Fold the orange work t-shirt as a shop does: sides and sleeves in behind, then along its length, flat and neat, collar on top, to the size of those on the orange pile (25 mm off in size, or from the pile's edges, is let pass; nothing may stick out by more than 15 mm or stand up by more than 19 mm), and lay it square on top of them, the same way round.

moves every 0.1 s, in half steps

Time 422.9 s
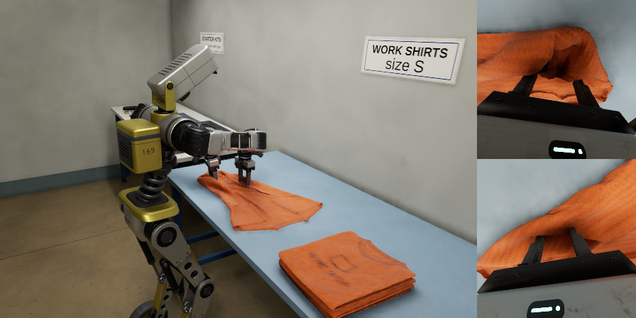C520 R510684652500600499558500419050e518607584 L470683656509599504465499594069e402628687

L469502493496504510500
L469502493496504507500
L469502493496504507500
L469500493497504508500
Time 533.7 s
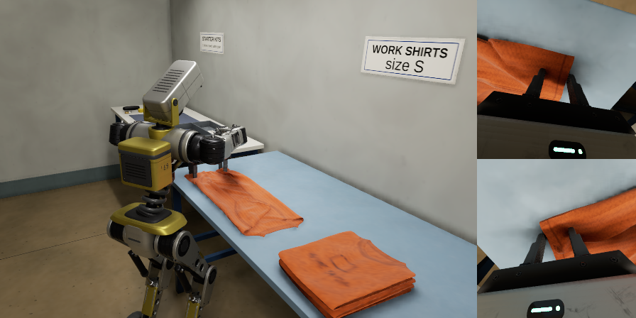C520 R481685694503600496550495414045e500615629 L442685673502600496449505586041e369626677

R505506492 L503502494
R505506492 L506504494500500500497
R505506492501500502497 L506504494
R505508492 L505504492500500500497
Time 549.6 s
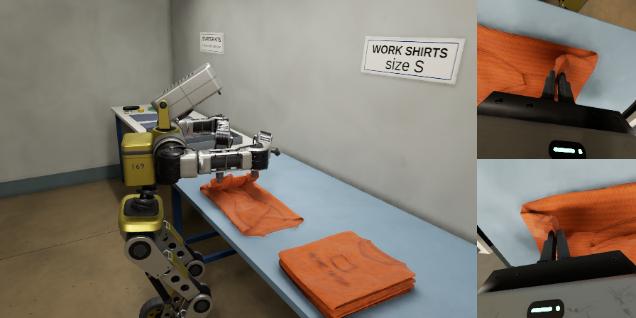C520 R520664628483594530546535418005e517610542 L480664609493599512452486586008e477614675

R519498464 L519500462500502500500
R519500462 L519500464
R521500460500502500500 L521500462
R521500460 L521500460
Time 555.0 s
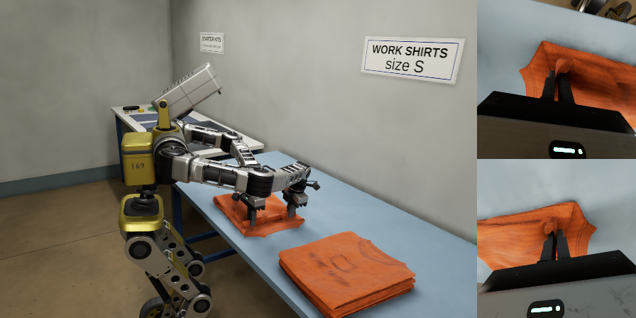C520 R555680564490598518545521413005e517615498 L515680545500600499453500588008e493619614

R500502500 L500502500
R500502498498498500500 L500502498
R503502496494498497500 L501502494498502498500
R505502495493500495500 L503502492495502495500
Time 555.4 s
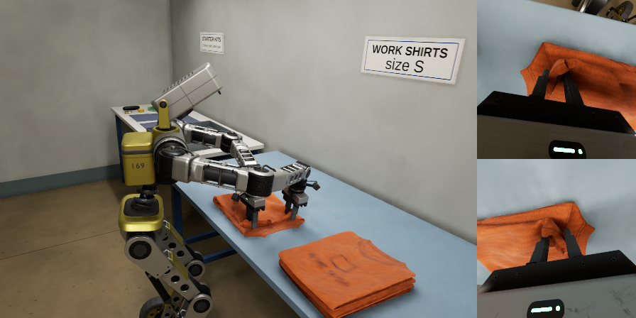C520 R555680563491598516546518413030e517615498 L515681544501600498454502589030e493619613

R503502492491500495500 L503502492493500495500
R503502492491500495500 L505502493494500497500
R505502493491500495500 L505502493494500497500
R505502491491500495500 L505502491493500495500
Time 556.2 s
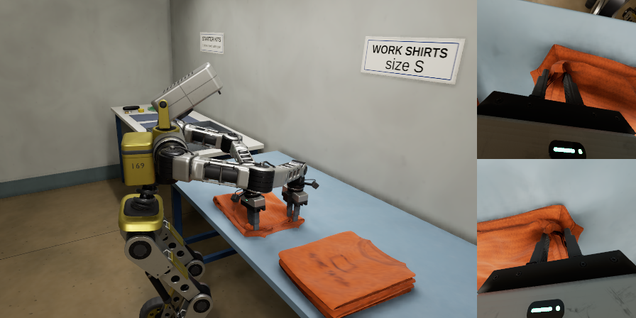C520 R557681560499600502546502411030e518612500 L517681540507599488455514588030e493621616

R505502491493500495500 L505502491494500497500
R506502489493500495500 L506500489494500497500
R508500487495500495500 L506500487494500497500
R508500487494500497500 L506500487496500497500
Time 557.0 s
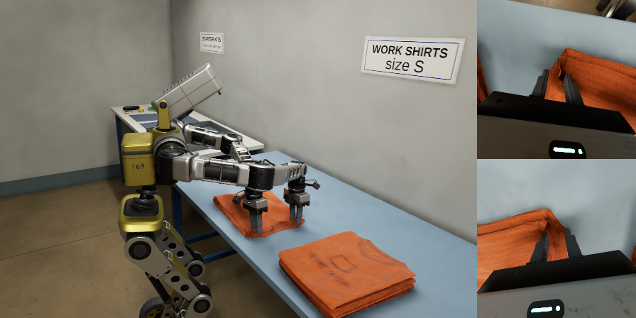C520 R560681554504600492546491412030e518611500 L520681535511597481455522587030e493621614

R508500487495500495500 L508500487496500497500
R508500487495500495500 L506502487494500497500
R508500489494500497500 L506500487494500497500
R506500489494500497500 L506500489494500497500
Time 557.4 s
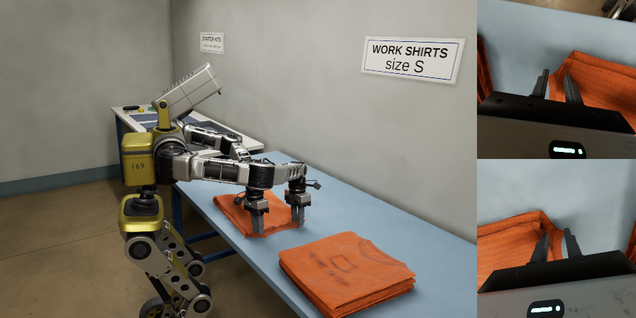C520 R561682551507599488546486412030e518610500 L521682532513597477456526586030e493622613

R505500491494500497500 L505500491497500496500
R503500492494500497500 L505500495497500496500
R503496494 L503496494
R503492496 L503492496
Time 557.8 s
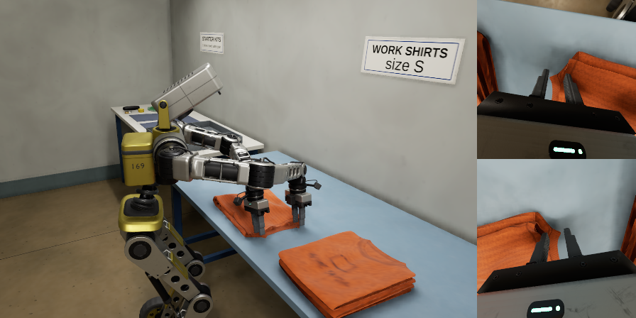C520 R562681550509599485546483413030e518609500 L522681530515596475456529585030e493622613

R503486496 L503486494500500502500
R503480496502500500500 L503482496502500502500
R503478496 L502478498
R500476498502500500500 L500476498502500500500
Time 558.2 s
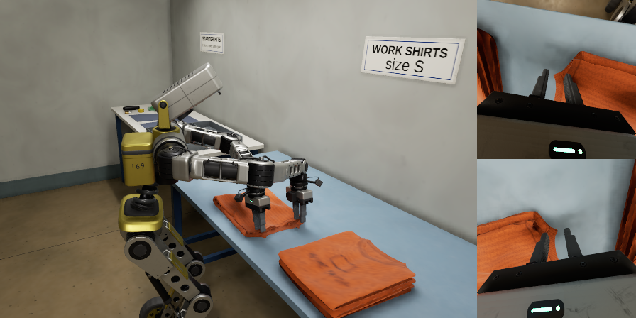C520 R563677549508599486546484413030e518608499 L523677530514596476456528585030e493620611

R500478502504500503500 L500478500504500503500
R497478506505500505500 L497478504505500505500
R497478508505500505500 L495478509507500505500
R494478511506500503500 L496478514510500503500
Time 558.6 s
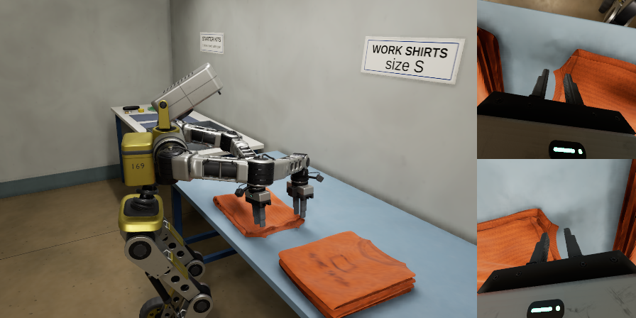C520 R562672550506599490546488412030e517606498 L522672531511597481455522587030e493617610

R494478515508500503500 L494476515509500505500
R494478515507500505500 L494478515507500505500
R495486509 L496488512
hold
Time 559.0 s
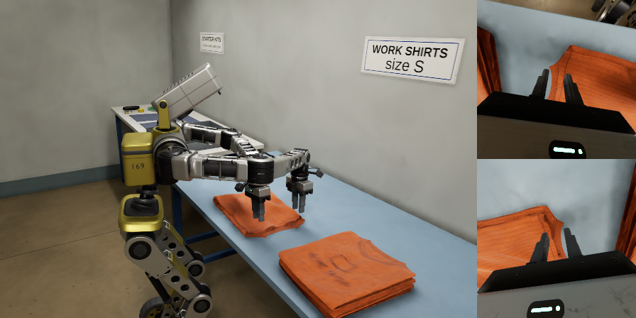C520 R561668553503600494546493412030e517605498 L521668534509598485455517588030e493614610

L500500500
hold
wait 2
R487496537502500500510 L478496529502500500510
R474492571 L458490559504500503500e511492568
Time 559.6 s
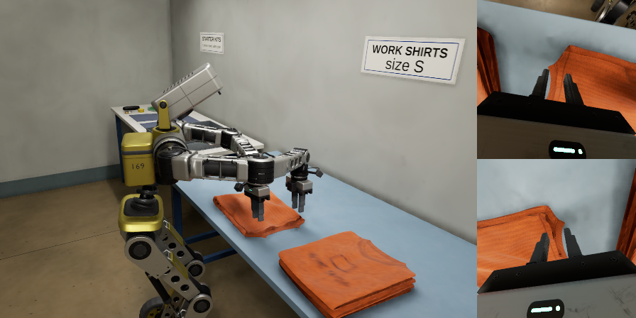C520 R560668556503600495546494412040e518605500 L519668536509599486455517588039e494614613

R469490585502500502500 L452488572506500503500e509490572
R469494581504502503500 L453492568506500503500e505492567
R470496575 L453496562505500505500e502496563
R472496575504500501500 L455496565505498505500e499498556
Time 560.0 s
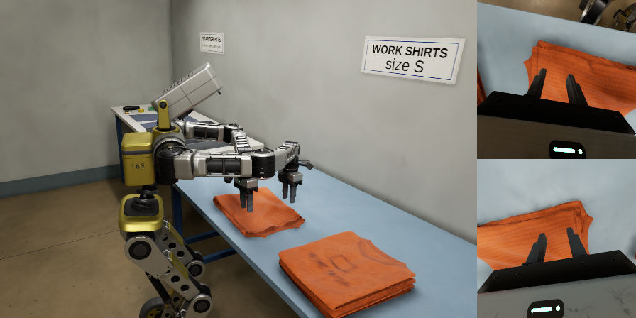C520 R553666573502600496546496411040e520604511 L509666551507599489455513588040e495613628

R474494573 L455496563506498503500e497494556
R475500569504500503500 L458500559506500503500e495494552
R475500565504500503500 L462500556505500505500
R478498562504500503500 L463496554505500505500
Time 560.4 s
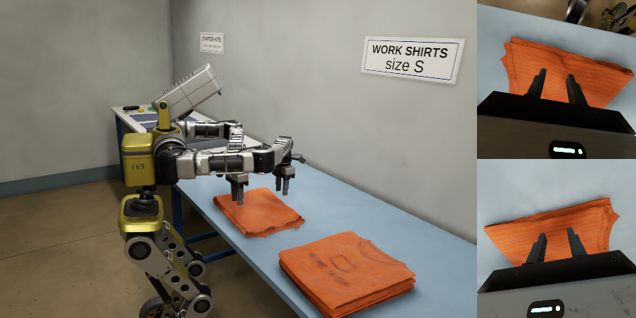C520 R548666589501600499546498411040e520605523 L500666564505600492454509588040e494612640

R478502560 L463500552
R480502560 L467502550504500503500
R480504560 L467504552506500503500
R480506560 L465506552
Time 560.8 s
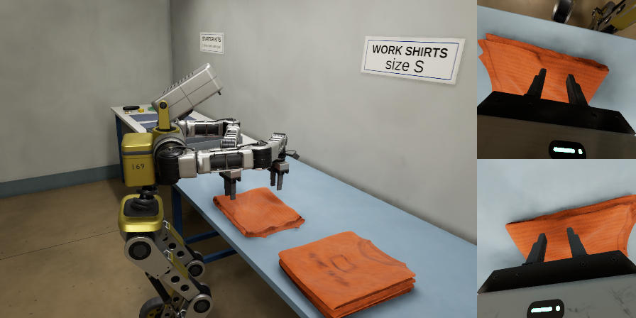C520 R543666602500600499546500411040e519606535 L492666575503600495454506588040e492612650

R480508560 L465510550504500503500
R480510558 L467512548504500503500
R483514552 L470512544504500503500
R484514546 L472514541504500503500
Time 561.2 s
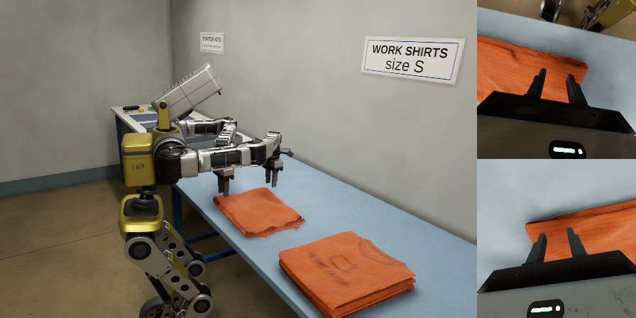C520 R539668615500600499546500411040e515608547 L485668586502600498454503589040e488613659

R487514539 L477516533504500503500
R490516531 L482516526504500503500
R493518519 L490516517
R494520511 L492518511502500502500e495504507
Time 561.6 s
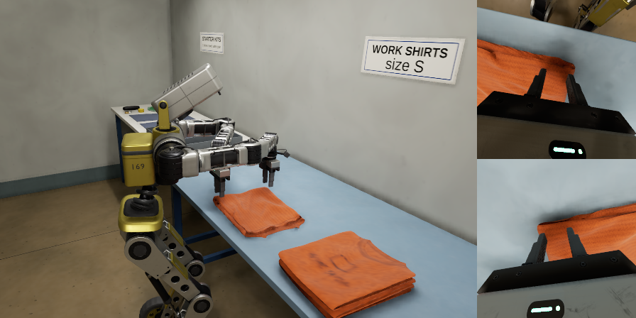C520 R536672622500600499546500411040e511610554 L481672592501600500454501589040e485615664

R497522508 L495522507e497502508
R497526506 L497528506e495514505
R497532504 L499530504e496520503
R497530504 L497530504e496518501
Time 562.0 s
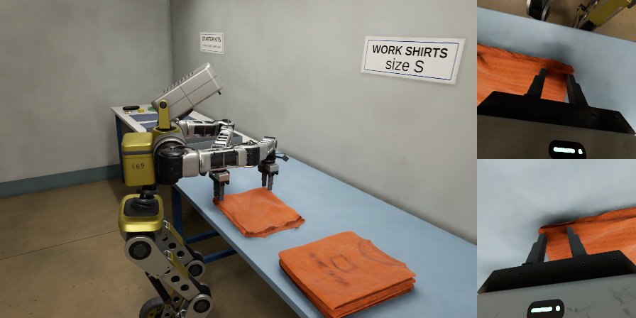C520 R536678623500600500546500411040e510613556 L481677593500600500454500589040e484617665

R500520502 L498520502e498510500
hold
hold
hold
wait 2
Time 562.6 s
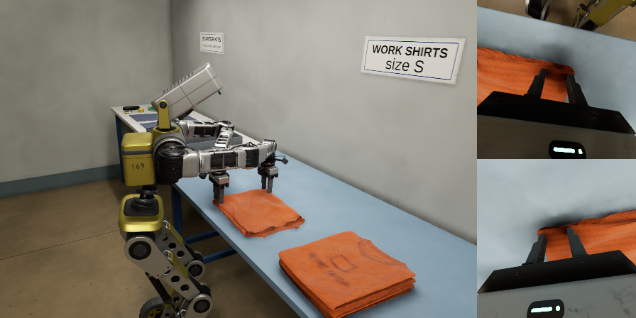C520 R536680623500600500546500411040e510615557 L480680593500600500454500589040e484619665

R500502498 L500502500
R500506500 L500506500
R500510500 L500508500
R500510500 L500508500
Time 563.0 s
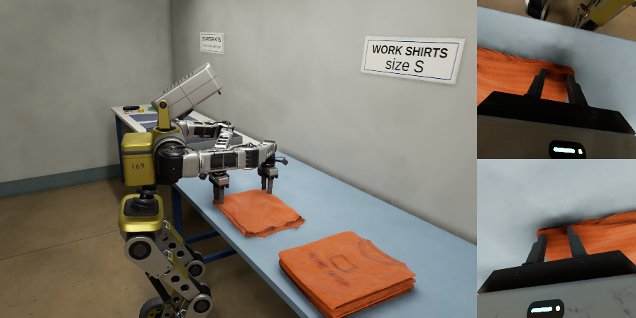C520 R536681623500600500546500411040e509615557 L480681593500600500454500589040e484619665

R500510500 L500510500
R498512500 L500510500
R498512500 L500508500
R500512500 L500506500
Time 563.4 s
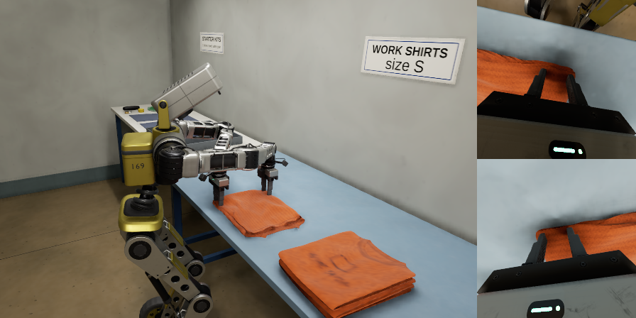C520 R536683623500600500546500411040e509616557 L480682593500600500454500589040e484620665

R500512500500500500500
L502504500
hold
L502506500
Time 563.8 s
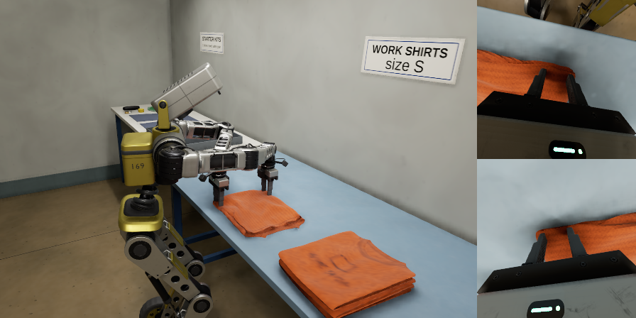C520 R536683623501600500546500411040e509616557 L480683593500600500454500589040e484620665

hold
hold
R500508498 L502500500
R500496498 L502490500
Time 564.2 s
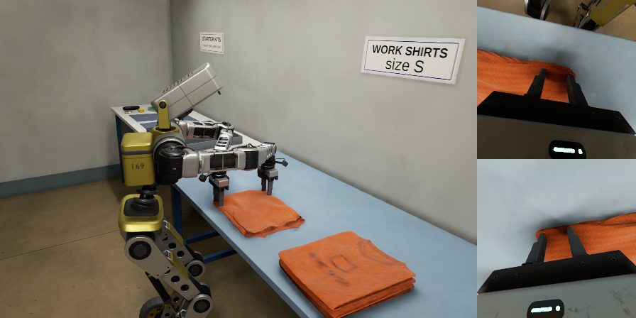C520 R536683623500600500546500411040e509616557 L480683593500600500454500589040e484620665

R500482498 L502478498
R501474496 L503472496
R501472494 L503472494
R503478492 L503478492
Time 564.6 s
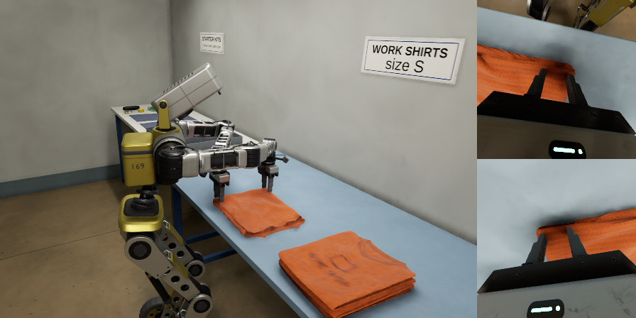C520 R536678622500600500546500411040e511613555 L481677592500600500454500589040e485618664

R505484491 L506486489
R511488481 L511490481
R514492470 L516492472
R520494458 L521492460
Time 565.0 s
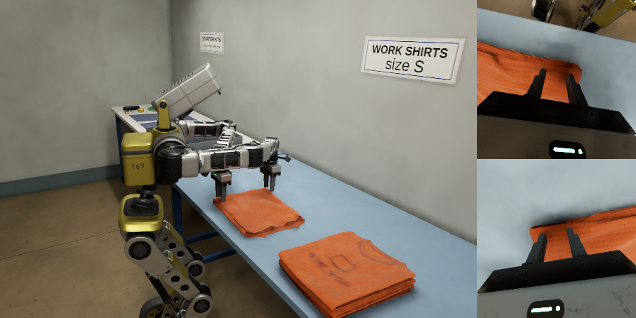C520 R538676617500600500546500411040e513612551 L483675587500600500454500589040e487617660

R522494453 L524494453
R523494451 L525494451
R523496451 L524496453
R522498455 L522498458
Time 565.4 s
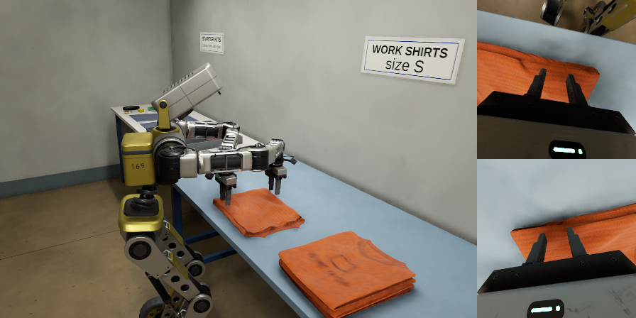C520 R543674606500600500546500411040e517610541 L489674577500600500454499589040e491616650

R519498462 L519498464
R514502474 L514502474
R509506481 L509506481
R506512487 L506510487
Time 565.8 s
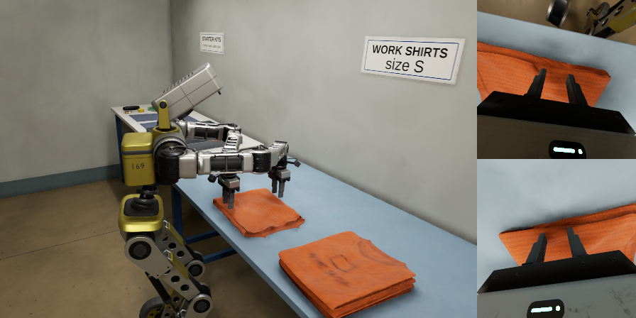C520 R546675601500600500546500411040e519610535 L492674571500600500454500589040e493617644

R505514491 L503514490
L503510496
hold
L500500500
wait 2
R502500500 L498500500
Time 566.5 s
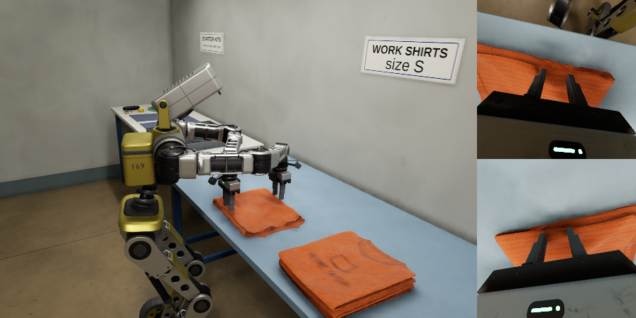C520 R547677600500600500546500411040e519611534 L492676570500600500454500589040e493618642

R504498503 L496500497
R503498504 L496500497
L496502497
R502502500 L498506498
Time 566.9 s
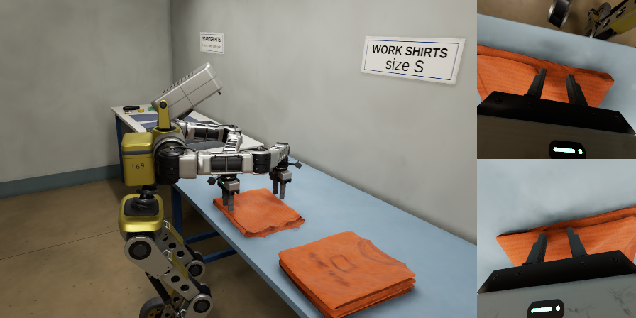C520 R547676600500600500546500411040e519611535 L491676570500600500454500589040e493618642

R502508500 L498510498
R502522500 L498522500
R500532500 L500530500e500506500
R500522500 L500522500e500504500
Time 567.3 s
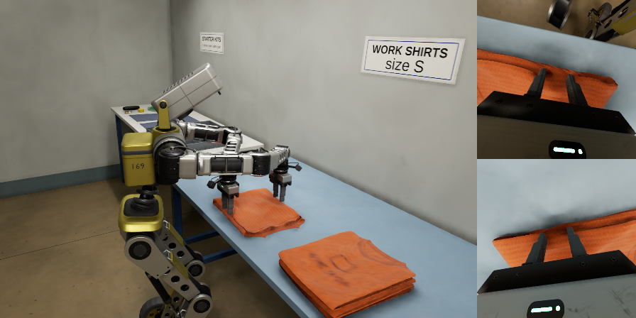C520 R548680600500600500546500411040e518613536 L491681570500600500454500589040e493620642

R500508500
L500500500
hold
hold
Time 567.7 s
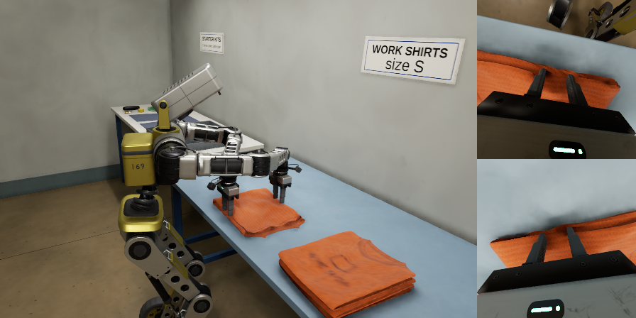C520 R548681600500600500546500411040e518614536 L491681570500600500454500589040e493620641

R500504500 L500504500
R500508500 L500506500
R500510500 L500508500
R500510500 L500508500
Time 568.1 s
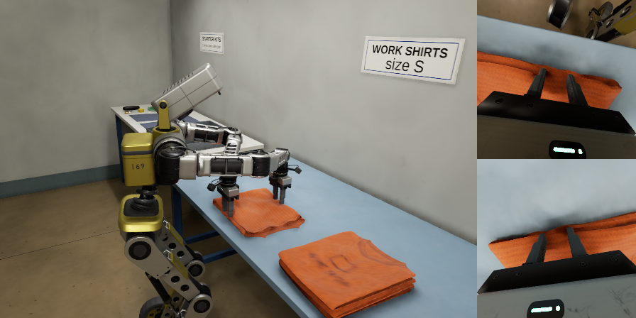C520 R548683600500600500546500411040e518615536 L491683570500600500454500589040e493621641

R500512500 L500508500
R500512500 L500506500
R500510500
L502506500
